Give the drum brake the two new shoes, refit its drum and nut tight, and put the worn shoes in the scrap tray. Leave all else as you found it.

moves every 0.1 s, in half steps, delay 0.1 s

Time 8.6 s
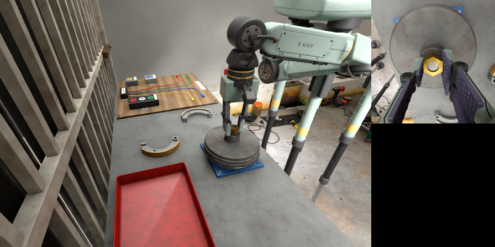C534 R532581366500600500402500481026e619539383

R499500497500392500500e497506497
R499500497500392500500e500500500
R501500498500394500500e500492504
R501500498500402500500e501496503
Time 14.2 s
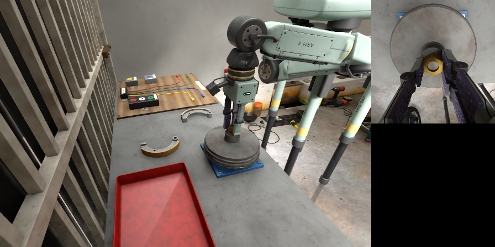C534 R532581366500600500466500594026e619539383

R498500499500392500500e498500499
R499500497500392500500e498502499
R499500497500392500500e499506497
R499500497500390500500e499506497
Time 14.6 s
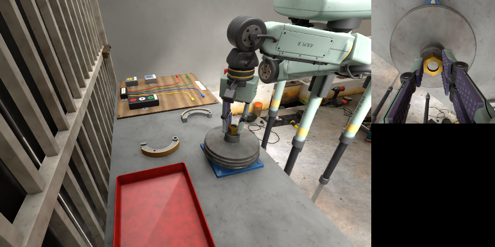C534 R532580366500600500409500541026e619539383

R499500497500392500500e500498500
R499500497500390500500e500502500
R499500497500390500500e501496503
R499500497500390500500e500500500
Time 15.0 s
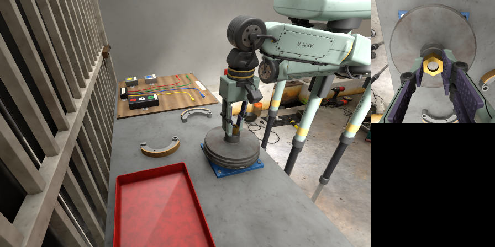C534 R532580366500600500407500463026e618540382

R501500498500392500500e500498500
R501500498500392500500e501496503
R501500498500398500500e500500500
R501500498500434500500
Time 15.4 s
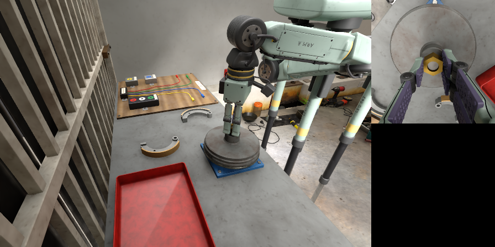C534 R532580366500600500462500408026e619539383

hold
R501500498500496500500
hold
R501500498500502500511
R501500498500508500500e499508497
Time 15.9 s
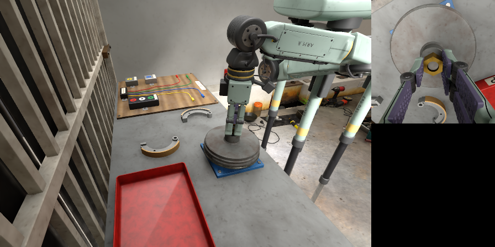C534 R532580366500600500481500402026e619539383

R500500500500512500500e498510495
R500500500500516500500
R500500500500524500500
R500502500500556500500
